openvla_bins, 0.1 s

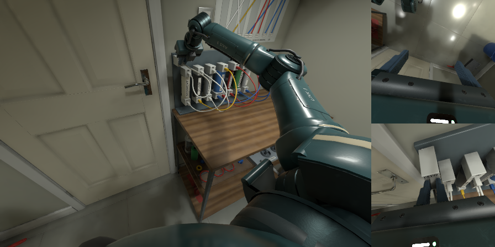R -15 -308 618, -30 11 95, 92 -23 32, 14. L -466 240 96, 0 79 62, -83 34 -43, 110. Base. Head -34 38. Camera 458, 0 -79 -61

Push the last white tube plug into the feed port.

128 128 127 128 128 128 0 128 128 128 128 128 128 255 128 128 128 128 128
